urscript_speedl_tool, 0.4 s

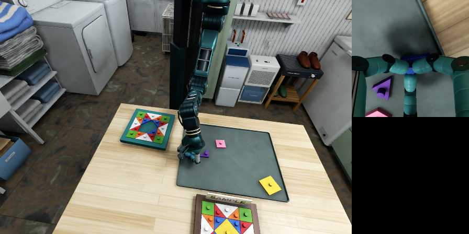R 96 717 427, 0 100 0, -38 0 92, 8, tips 0 -12 136, 11 6 136, -12 7 136. Base. Camera 732, 3 73 69, 100 -4 0

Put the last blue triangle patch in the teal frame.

speedl(in_tool([-0.010, 0.007, -0.107, 0.00, 0.00, -0.20]), a=5)
rq_move(255)
set_thumb([0.000, 0.000, 0.000])
set_index([0.000, 0.000, 0.000])
set_middle([0.000, 0.000, 0.000])
set_base([0.000, 0.000, 0.000])
